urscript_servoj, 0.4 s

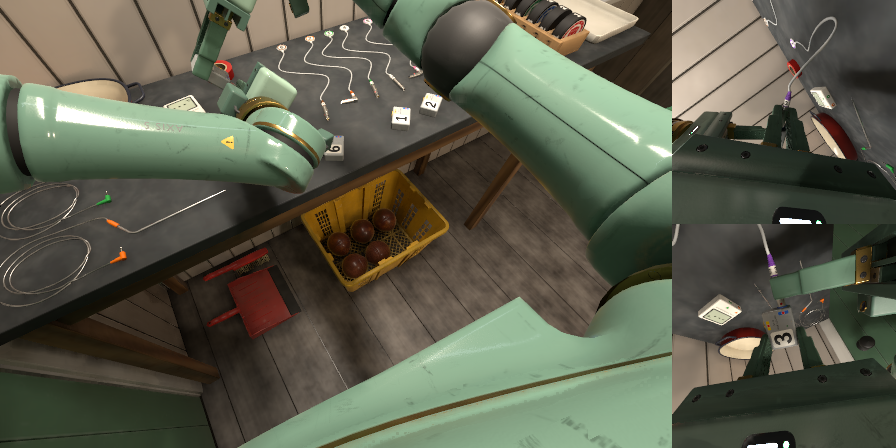R joints 89 14 -51 56 -123 113 101, 625 -43 170, -9 64 -76, -98 9 19, 34. L joints 107 -6 -114 93 56 -108 14, 598 -82 128, 96 0 -28, -19 72 -67, 8. Torso joints 256. Camera 163 -30 425, 47 -23 -85, -43 -90 0
servoj([1.5592, 0.2462, -0.8846, 0.9690, -2.1430, 1.9724, 1.7587]) # right
rq_move(175) # right
servoj([1.8640, -0.0994, -1.9834, 1.6194, 0.9839, -1.8804, 0.2403]) # left
rq_move(237) # left
set_torso([0.256])

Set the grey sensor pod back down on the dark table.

rq_move(254) # right
servoj([1.8647, -0.0942, -1.9811, 1.6229, 0.9828, -1.8851, 0.2450]) # left
rq_move(186) # left
